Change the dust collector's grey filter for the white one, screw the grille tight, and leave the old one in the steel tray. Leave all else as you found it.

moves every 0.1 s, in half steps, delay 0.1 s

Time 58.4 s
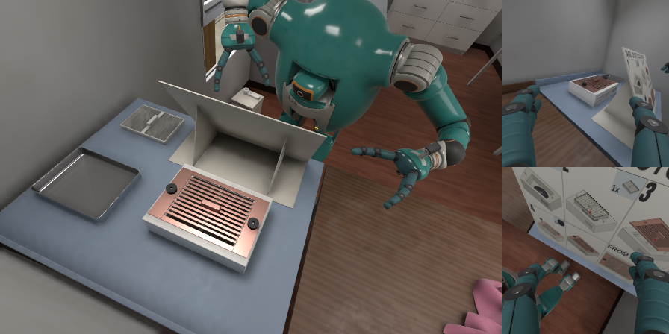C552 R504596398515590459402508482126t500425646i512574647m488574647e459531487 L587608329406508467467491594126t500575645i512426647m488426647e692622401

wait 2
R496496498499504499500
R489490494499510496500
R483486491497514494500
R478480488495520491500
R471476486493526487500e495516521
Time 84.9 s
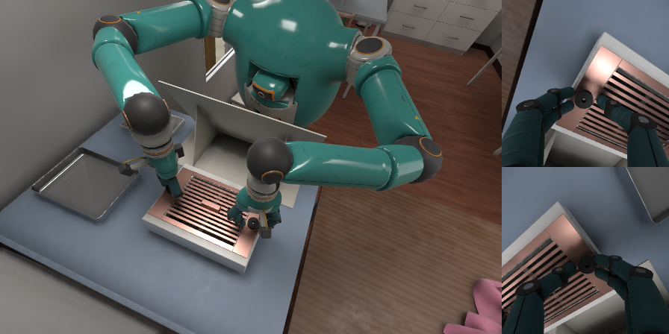C552 R462627327500600500465500594026t500478645i512521646m488521646e428571393 L515628306500600500401500513032t500525645i512476647m488476647e588580320

R500500500501612502500t500498500i500502500m500503500 L501500502500612500500
R497500500501612502500t500498501 L501500502500612500500
R497500500500612503500t500498501 L501500502498610501500
R498500501500610503500 L503500500498610501500
R500500503500612503500 L503500500500612500500
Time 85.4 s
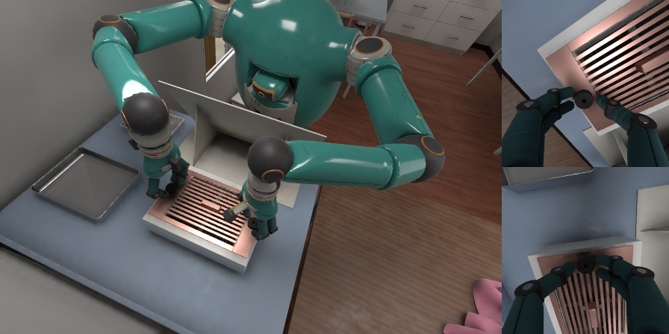C552 R461627328500600500556500583031t500476645i512523646m488524646e428571393 L515628307500600500453500588032t500525645i512476647m488476647e588579320

R498500501500612500500 L502500499500612500500
R498500501500612500500 L502500499500612500500
R500500503501612502500 L502500499498612501500
R501500502500608503500 L500500500498608501500
R501500502500594503500 L500500500500594500500
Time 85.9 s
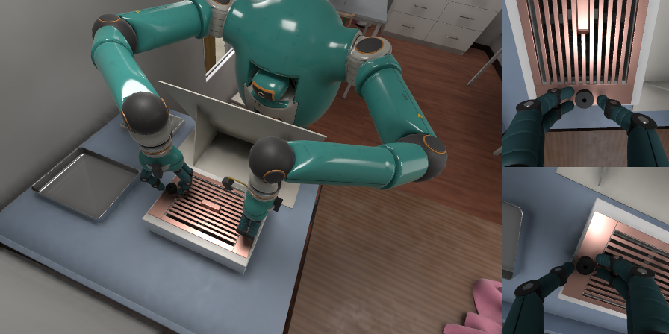C552 R461627328500600501598500482031t500475646i512523646m488524646e428570394 L515628306500600500562500579032t500525645i512476647m488476647e589578320

R498502501500572500500 L500502500500572500500
R498502501500542500500 L500502500500542500500
R500500500
hold
hold
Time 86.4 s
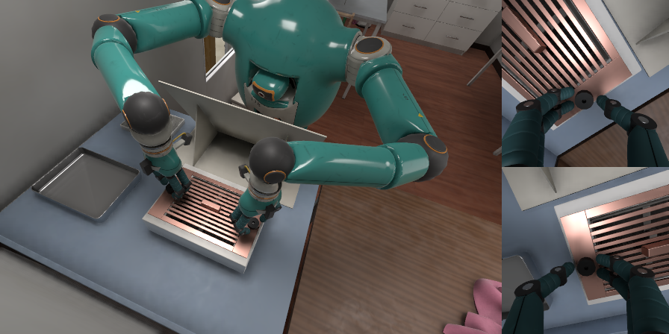C552 R461627328500600500581500442031t500475646i512523646m488524646e428570394 L515629307500600500590500544032t500525645i512476647m488476647e589578320

R500500500500498500500t500504500i500497500m500497500 L500500500500498500500t500496500i500504500m500504500
R500500500500496500500t500505500i500496500m500496500 L500500500500496500500t500495500i500505500m500505500
R500500500500492500500t500505500 L500500500500494500500i500505500m500505500
R500500500500490500500t500505500i500496500m500496500 L500500500500492500500t500495500i500505500m500505500
R500500500500486500500t500502500i500496500m500496500 L500500500500486500500t500495500i500505500m500505500
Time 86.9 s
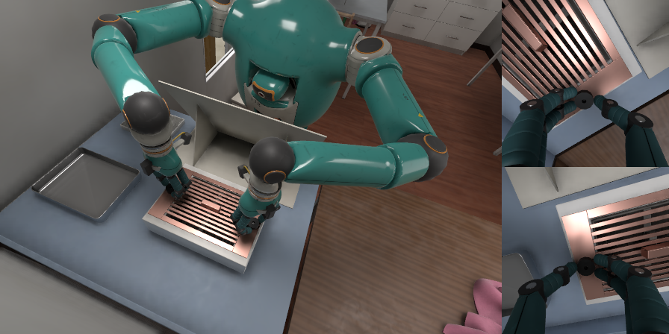C552 R461627328500600500584500445024t500480646i512520646m488521646e428570394 L515629307500600500588500547023t500521645i512480647m488480647e589578320

R500500500500480500500t500500499 L500500500500478500500i500501500m500505500
R500500497500462500500i500496500m500501500 L500500500500460500500t500498499i500502499m500502499
R500500497502440499500i500496501 L500500500500440500500t500492497i500507498m500506498
R499500498500418497500i500499500e500494500 L500500500500418500500t500487494i500511496m500510496
R500500500500402497500t500506499i500497499m500495499 L498500501500402500500t500490496i500509497m500508497
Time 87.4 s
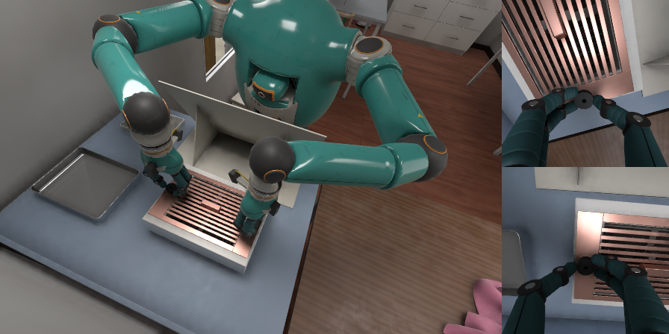C552 R461627328500600501599500489023t500478645i512517647m488520646e428570394 L515629307500600500556500583019t500518645i512482647m488483647e589579320

R499500498499394498500t500512496i500492496m500491497 L498500501502394499500t500489496i500509497m500508497
R500500497499392498500t500515494i500489495m500488496 L499500498502392499500i500509497m500508497e497494500
R503500498499390498500t500514495 L499500498500392500500t500487496i500511497m500509497
R503498498499390498500i500490496m500489497 L499498498500392500500t500486494i500512496m500510496
R503498498502392499500m500490497 L499498498500390500500t500485494m500511496
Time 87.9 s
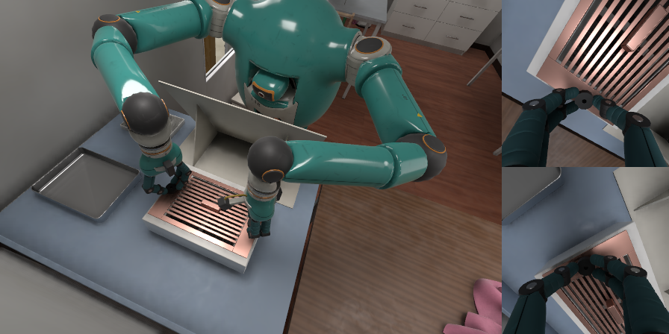C552 R461628328500600500569500572017t500482645i512515646m488517646e428571394 L515629307500600500470500595018t500518645i512483647m488484646e588578320

R506500498502392499500 L499500498500392500500
R506500498499392498500 L499500498500392500500
R506498498500392497500 L499500498500392500500
R506498501500392497500 L499498498500392500500
R506500501500392497500 L500498497501392502500
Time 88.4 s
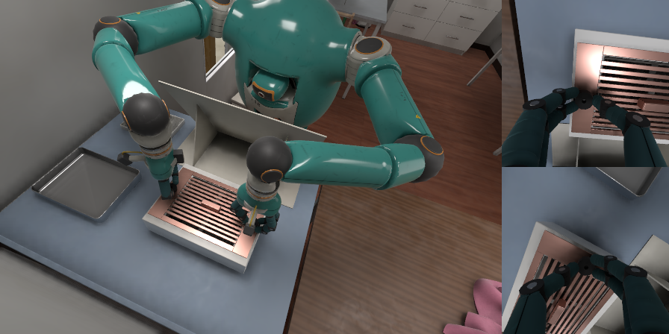C552 R461627327500600501475499597017t500482645i512515646m488517646e428571393 L515629306500600499403500523017t500518645i512483647m488484646e588579320

R506500501500392497500 L500500497501392502500
R507498503500390497500 L500500497500392500500
R507500503500390497500 L500498497502392499500
R505500504500392497500 L502498499500392500500
R505500504500390497500 L502500499500390500500
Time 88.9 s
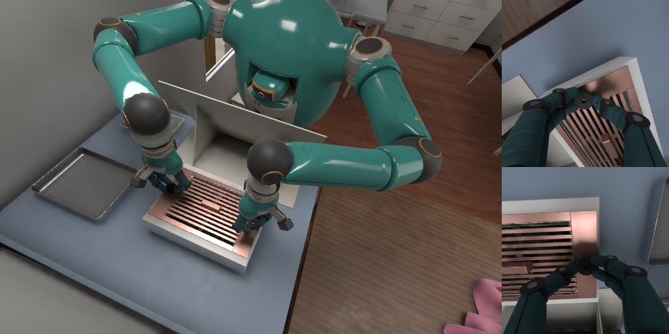C552 R462627328500600500402500520017t500482645i512516646m488517646e428572393 L515629306500600500437500423017t500517645i512483647m488483646e588581320

R503500505500390497500 L502500499500390500500
R502500503499392498500e498494501 L502498499500392500500
R502500503499392498500 L502498499500392500500
R502500503502392499500 L502500499500392500500
R501500502502392499500 L500500500500392500500
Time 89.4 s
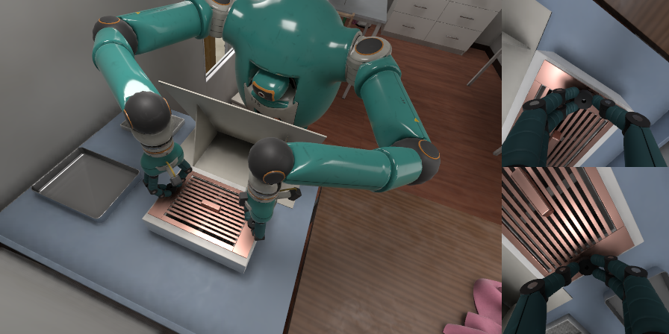C552 R462627328500600500425500434017t500483645i512516646m488518646e428571394 L515629306500600500523500403017t500517645i512483647m488483646e588582320

R501500502500390497500 L501498502500392500500
R500500503500394497500 L501498502501394502500
R501500502502408499500 L500500500501408502500
R500500500502426499500 L500500500500428500500
R500500500500458500500 L500498500500458500500
